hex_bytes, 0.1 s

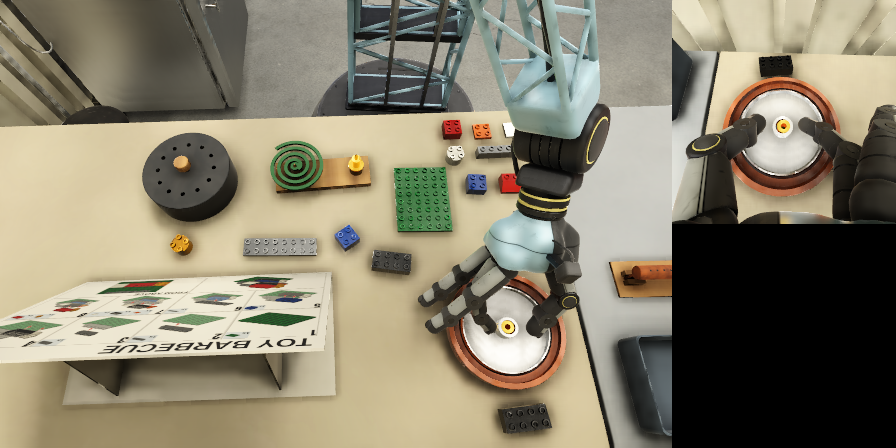R 239 618 99, -6 72 -69, -100 -3 6, 44, tips 0 -37 176, 30 120 161, 0 30 178, -30 122 159. Camera 666, -3 92 39, 100 4 0

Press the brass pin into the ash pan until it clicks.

81D8497797AE80283BC4980081C800800800800800800800800800800
